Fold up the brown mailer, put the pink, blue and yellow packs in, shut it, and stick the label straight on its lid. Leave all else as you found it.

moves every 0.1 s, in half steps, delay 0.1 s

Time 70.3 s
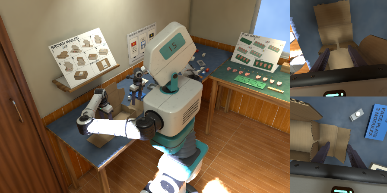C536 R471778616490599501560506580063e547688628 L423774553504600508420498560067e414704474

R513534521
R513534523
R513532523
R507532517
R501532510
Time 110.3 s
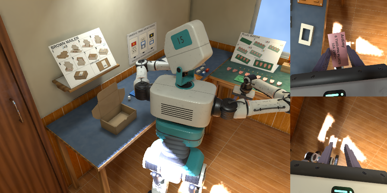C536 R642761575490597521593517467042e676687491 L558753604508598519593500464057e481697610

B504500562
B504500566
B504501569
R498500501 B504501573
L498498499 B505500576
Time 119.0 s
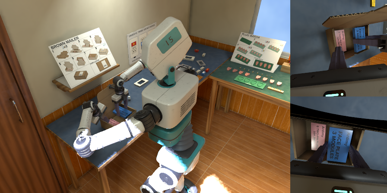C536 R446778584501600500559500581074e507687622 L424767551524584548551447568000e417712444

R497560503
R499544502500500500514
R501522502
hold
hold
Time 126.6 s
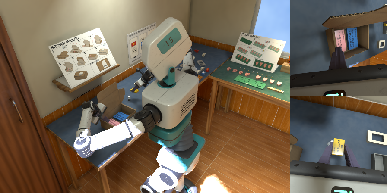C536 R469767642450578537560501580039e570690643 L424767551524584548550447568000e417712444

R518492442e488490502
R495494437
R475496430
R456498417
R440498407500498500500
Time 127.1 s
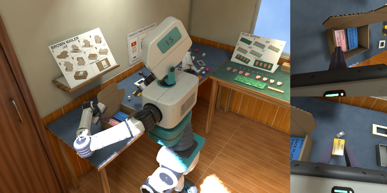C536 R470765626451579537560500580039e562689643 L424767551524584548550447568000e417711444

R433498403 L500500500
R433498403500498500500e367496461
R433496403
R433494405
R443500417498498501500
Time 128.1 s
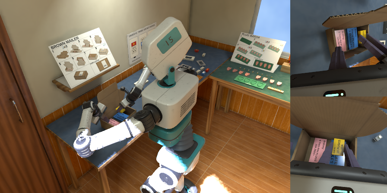C536 R442771586450579536559500581039e508694624 L424767551524584548551447568000e417712444

R497554503
R501540502500500500513
R501522502
R500506500
hold
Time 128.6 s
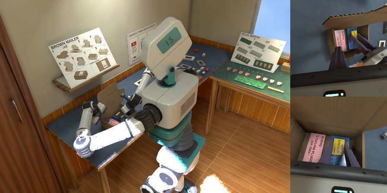C536 R441784586450579536559500581039e507701623 L424767551524584548550447568000e417712444

hold
hold
R501472498 L500502500
R505444496 L500504500
R510428499498500501500
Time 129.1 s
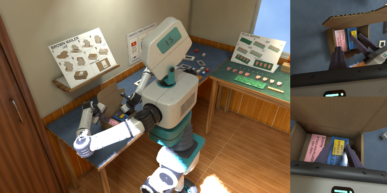C536 R441778586450579536559500581052e508698624 L424767551524584548550447568000e417712444

R514426506492498500492
R527440521476496503500
R542462535462494505476
R552482547454492508500e669490580
R554494553450492507482e683498559
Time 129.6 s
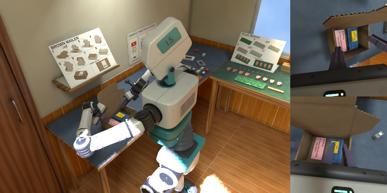C536 R449764591446583517555520581028e525691635 L424768551524584548550447568000e418712444

R552500555450492507500
R549504556452492508500
R546508555456494507490
R536504550464494507500
R526502538473496506500
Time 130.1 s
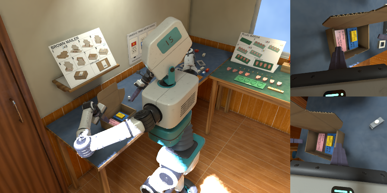C536 R463765606440577477548557567000e570693643 L424768551524584548550447568000e418712444

R514500519484498503500
R506500505
hold
R500502500
R495502504 L500504500
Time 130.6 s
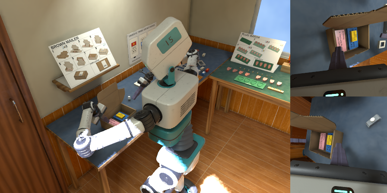C536 R465765610439573469545564562000e578695641 L424768551524584548550447568000e418712444

R481502520499500502500 L500518500
R464502540495500504500 L498532499500502500500
R447504558493500504500 L498536499
R438504563494502506500e448512508 L500532500
R442502549494502506500e449512505 L499532498
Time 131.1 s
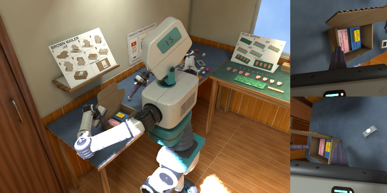C536 R456765620437570466543568559000e572697642 L424773551525584548551446567000e418714445

R449500526 L499542498
R451498492 L499544498
R457494467500502500500
R478494461
R502494464
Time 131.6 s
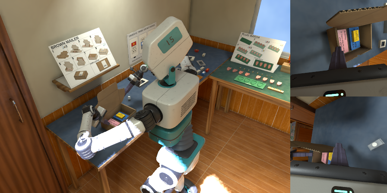C536 R444764619435568465542570557000e560698643 L424773551526583550551445566000e418714444

R521496458
R531498457
R527500452e519486500
R515500445498498499500e502484501
R494498445e481482500
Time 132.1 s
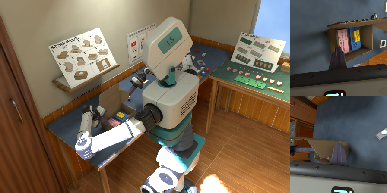C536 R450763607435567465542570557000e564694643 L424773551526583550551445566000e418714444

R479500446
R465502454
R457502467
R456502478
R462502491 L499544496
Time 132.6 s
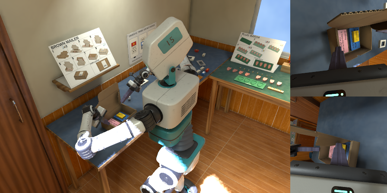C536 R442763597435567465542571557000e553692643 L424773551526583550551444566000e418715444

R477504499
R490504503
hold
hold
hold
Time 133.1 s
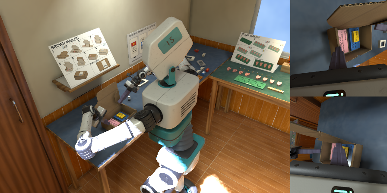C536 R440763597435567464542571557000e550692643 L424773551526583550551444566000e418715444

hold
hold
hold
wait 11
R499504502
R512502498
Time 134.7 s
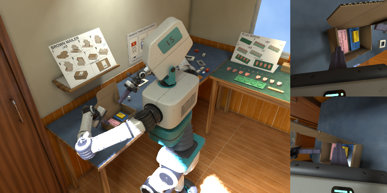C536 R440763597435567464542571557000e551692643 L424773551526583550551444566000e418715444

R529502499
R535502510
R535504525
R534502536
R531498541
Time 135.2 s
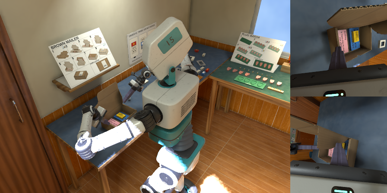C536 R450762601435567465542571557000e562693643 L424773552526583550551444566000e418715444

R525492540
R519490534
R510496520
hold
hold
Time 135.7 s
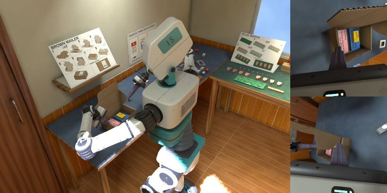C536 R455760608435567464542571557000e570694643 L424773552526583550551444566000e418715444

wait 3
R493504504
hold
R495504504
hold
R496504501
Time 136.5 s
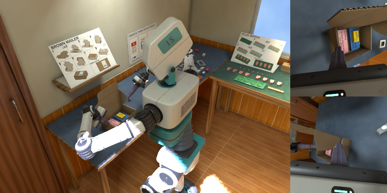C536 R454760608435567464542571557000e569694643 L424773552526583550551444566000e418715444

hold
R505512490503496489500e485486500 L498530492492500502500
R519524473507488475500e465476502 L495510489
R528532462508484466500e448474501 L488492483499500504500
R531536457510486465500 L479472479509496508500
R520536463507490475500 L468462472519490507500
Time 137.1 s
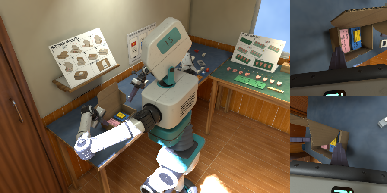C536 R459766602452580463549559564000e563690643 L422772549525583550551445566000e419714443

R500536473503494489500 L458470467525484507500
R493538485501498496500 L445482479525486505500
R498534494 L437490498521490502500
R500530500 L424498519516494499500
R501542502 L414506534511498495500
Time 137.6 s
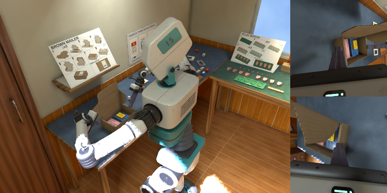C536 R459773596460584463551554567000e553690643 L406765545515571569546433558000e424712430

R503546503 L424506544506500494500
R503546503 L444506544503498497500
L479500546501498498500e485504540
L510496553
L527494542
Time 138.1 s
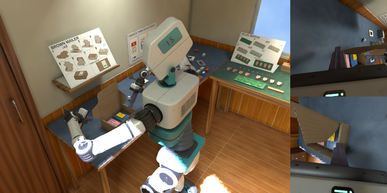C536 R459773596459583461550556566000e554691643 L396765558518567572544429556000e419716443

L534496521
L539496498
L549498483
L555500487
L556500498
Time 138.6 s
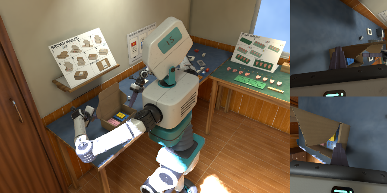C536 R459773596459583461550556566000e554691643 L408763557516567572544430556000e421714438

L554500513
L548500527501502498500
L538500543
L525502553
L514504552
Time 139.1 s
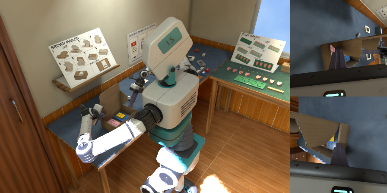C536 R459773596459583461550556566000e554691643 L418763562516567572544429556000e420715439

L501506544
L492504530
hold
hold
hold
